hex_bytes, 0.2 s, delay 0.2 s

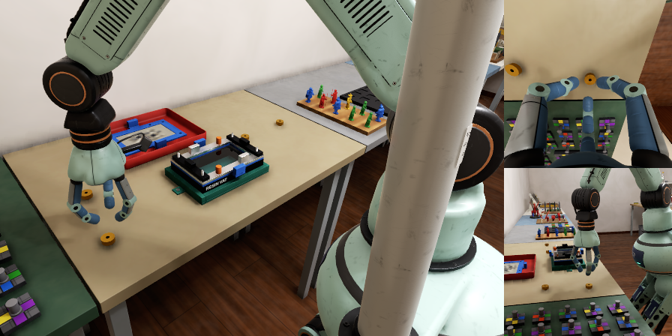R -237 437 483, 0 100 0, 23 0 -97, 32, tips 0 -24 146, 21 12 146, -21 12 147. Base. Camera 509, 4 55 83, 100 -8 0

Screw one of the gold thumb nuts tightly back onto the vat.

7F48038577F87FF78BC57800800800800800800800800800800800800
